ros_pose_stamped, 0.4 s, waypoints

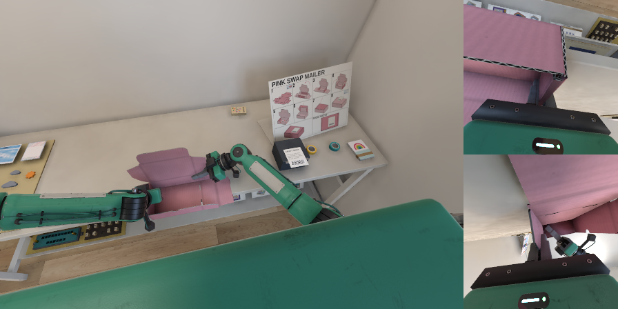R 530 50 849, -1 91 -42, -100 0 3, 2. L 506 226 822, 58 0 -81, 0 100 0, 8. Base. Head -12 55. Camera 123 -14 1547, 56 -12 -82, -21 -98 0
right_pose: {position: {x: 0.5300, y: 0.0504, z: 0.8488}, orientation: {x: -0.589, y: 0.603, z: 0.388, w: 0.372}}
right_gripper: {position: 0.0020}
left_pose: {position: {x: 0.5056, y: 0.2259, z: 0.8219}, orientation: {x: 0.001, y: 0.952, z: 0.002, w: 0.305}}
left_gripper: {position: 0.0080}
base: {forward: 0.0000, left: 0.0000, turn_left: 0.000}
head: {pan: -0.209, tilt: 0.959}

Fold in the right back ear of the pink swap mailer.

right_pose: {position: {x: 0.5308, y: 0.0489, z: 0.8474}, orientation: {x: -0.590, y: 0.603, z: 0.389, w: 0.372}}
right_gripper: {position: 0.0250}
left_pose: {position: {x: 0.5071, y: 0.2254, z: 0.8177}, orientation: {x: 0.001, y: 0.948, z: 0.003, w: 0.318}}
left_gripper: {position: 0.0000}
